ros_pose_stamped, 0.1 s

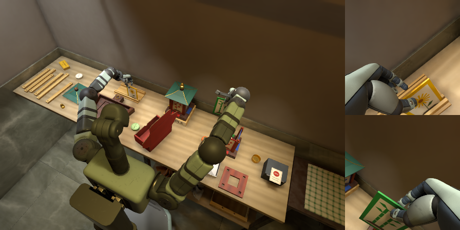R 584 -268 433, 4 25 -97, 100 0 4, 0, tips 13 31 104, 14 43 105, 5 37 59, -8 34 53. L 674 406 153, -2 -26 -97, -100 -1 2, 10, tips 12 -23 104, 13 -56 105, 6 -36 62, -8 -34 55. Base. Camera -170 -312 1204, 56 25 -79, 44 -90 3
right_pose: {position: {x: 0.5841, y: -0.2682, z: 0.4331}, orientation: {x: -0.700, y: -0.703, z: -0.103, w: 0.076}}
right_gripper: {position: 0.0000}
right_thumb: {thumb_x: 0.0125, thumb_y: 0.0306, thumb_z: 0.1045}
right_index: {index_x: 0.0139, index_y: 0.0431, index_z: 0.1054}
right_middle: {middle_x: 0.0054, middle_y: 0.0368, middle_z: 0.0594}
right_ring: {ring_x: -0.0083, ring_y: 0.0337, ring_z: 0.0529}
left_pose: {position: {x: 0.6744, y: 0.4059, z: 0.1533}, orientation: {x: 0.706, y: -0.697, z: 0.085, w: 0.098}}
left_gripper: {position: 0.0102}
left_thumb: {thumb_x: 0.0124, thumb_y: -0.0232, thumb_z: 0.1045}
left_index: {index_x: 0.0127, index_y: -0.0556, index_z: 0.1055}
left_middle: {middle_x: 0.0056, middle_y: -0.0364, middle_z: 0.0621}
left_ring: {ring_x: -0.0085, ring_y: -0.0337, ring_z: 0.0553}
base: {forward: 0.0000, left: 0.0000, turn_left: 0.000}

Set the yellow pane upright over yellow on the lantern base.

right_pose: {position: {x: 0.5843, y: -0.2683, z: 0.4331}, orientation: {x: -0.700, y: -0.703, z: -0.102, w: 0.076}}
right_thumb: {thumb_x: 0.0129, thumb_y: 0.0329, thumb_z: 0.1041}
right_index: {index_x: 0.0142, index_y: 0.0404, index_z: 0.1045}
right_middle: {middle_x: 0.0054, middle_y: 0.0368, middle_z: 0.0597}
right_ring: {ring_x: -0.0084, ring_y: 0.0337, ring_z: 0.0528}
left_pose: {position: {x: 0.6791, y: 0.4039, z: 0.1372}, orientation: {x: 0.706, y: -0.696, z: 0.084, w: 0.101}}
left_gripper: {position: 0.0101}
left_thumb: {thumb_x: 0.0125, thumb_y: -0.0230, thumb_z: 0.1045}
left_index: {index_x: 0.0126, index_y: -0.0551, index_z: 0.1055}
left_middle: {middle_x: 0.0055, middle_y: -0.0364, middle_z: 0.0617}
left_ring: {ring_x: -0.0085, ring_y: -0.0337, ring_z: 0.0549}
